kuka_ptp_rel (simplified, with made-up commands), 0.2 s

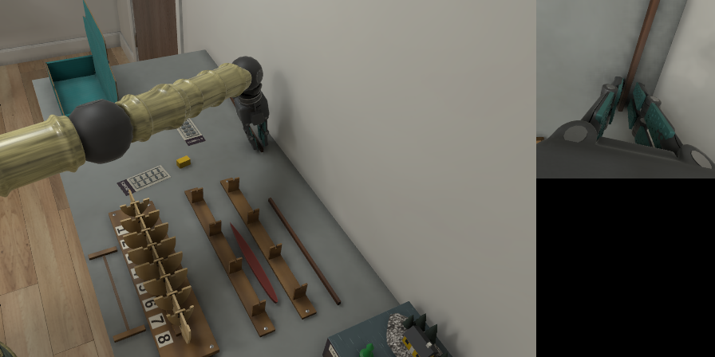R joints 93 5 58 34 111 66 -48, 1078 -87 27, 20 -5 -98, 94 -26 21, 20. Torso joints 584. Camera 375 -966 948, 47 55 -69, 80 -59 8

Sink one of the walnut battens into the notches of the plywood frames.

PTP_REL {A1 -0.18, A2 -0.09, A3 -0.01, A4 -0.10, A5 -0.05, A6 -0.13, A7 0.03}
